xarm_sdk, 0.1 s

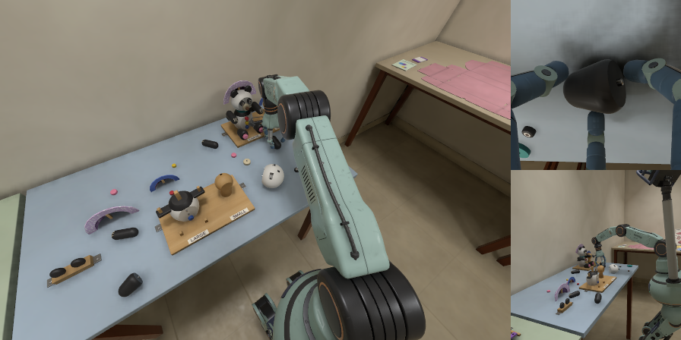R 569 -251 29, -21 -4 -98, 63 -77 -10, 56, tips 0 -35 147, 31 18 147, -31 18 146. Base. Head -31 52. Camera 37 171 675, 53 -32 -79, -51 -86 0
arm.set_servo_cartesian([568.6, -250.6, 28.8, -174.2, 10.7, 40.1])
arm.set_gripper_position(333)
arm.move_thumb(0.0, -35.5, 146.5)
arm.move_index(31.4, 17.8, 146.6)
arm.move_middle(-31.0, 18.2, 146.3)
base.move(0.0, 0.0, 0.0)
head.move(-31.0, 52.0)

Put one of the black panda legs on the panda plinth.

arm.set_servo_cartesian([568.6, -250.6, 24.8, -174.2, 10.7, 40.1])
arm.set_gripper_position(281)
arm.move_thumb(0.0, -30.5, 146.5)
arm.move_index(28.2, 16.2, 146.6)
arm.move_middle(-27.8, 16.6, 146.3)
head.move(-30.9, 52.0)
